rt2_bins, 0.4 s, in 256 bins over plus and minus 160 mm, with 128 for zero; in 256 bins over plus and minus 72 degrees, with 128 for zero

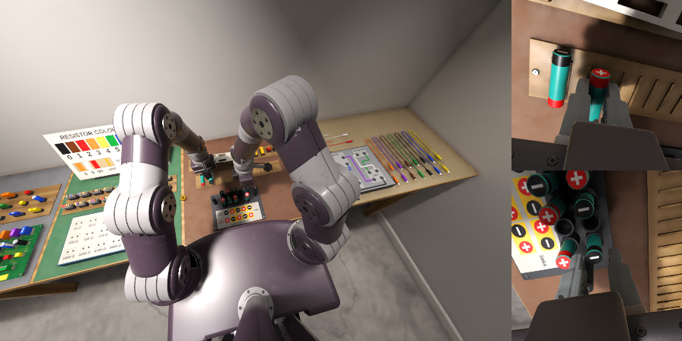R 342 -43 92, 0 2 -100, 100 1 0, 25. L 453 111 40, 0 -3 -100, 7 -100 3, 17. Base. Camera 11 -14 742, 51 -11 -85, -22 -98 0

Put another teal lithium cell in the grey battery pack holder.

0 149 106 186 164 130 128 187 108 107 175 101 139 163 219 128 128 128
